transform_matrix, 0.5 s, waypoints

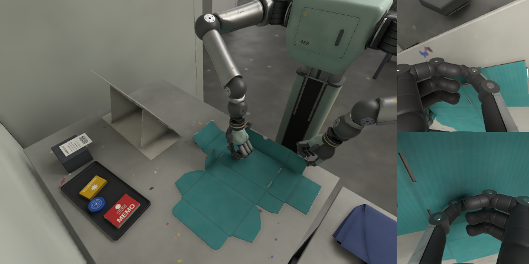R 543 -68 814, 14 18 -97, -3 98 17, 0, tips 0 7 141, 23 11 108, 0 12 109, -23 11 108. L 408 171 850, 1 -26 -97, 49 84 -22, 0, tips 0 0 145, 23 -11 108, 0 -11 108, -23 -11 108. Base. Camera 1096 234 1583, -52 -48 -71, -66 75 -3
right matrix: -0.990 -0.029 0.139 0.543 -0.003 0.984 0.177 -0.068 -0.142 0.175 -0.974 0.814; gripper: 0.000; thumb: 0.000 0.007 0.141; index: 0.023 0.011 0.108; middle: 0.000 0.012 0.109; ring: -0.023 0.011 0.108
left matrix: -0.872 0.490 0.010 0.408 0.471 0.843 -0.262 0.171 -0.137 -0.224 -0.965 0.850; gripper: 0.000; thumb: 0.000 0.000 0.145; index: 0.023 -0.011 0.108; middle: 0.000 -0.011 0.108; ring: -0.023 -0.011 0.108
base: 0.000 0.000 0.000

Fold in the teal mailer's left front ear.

right matrix: -0.991 -0.026 0.134 0.542 -0.004 0.987 0.159 -0.066 -0.137 0.157 -0.978 0.796; gripper: 0.022; thumb: 0.000 -0.028 0.154; index: 0.023 0.011 0.109; ring: -0.023 0.011 0.109
left matrix: -0.930 0.368 0.000 0.466 0.361 0.911 -0.197 0.145 -0.072 -0.184 -0.980 0.874; middle: 0.000 -0.011 0.109
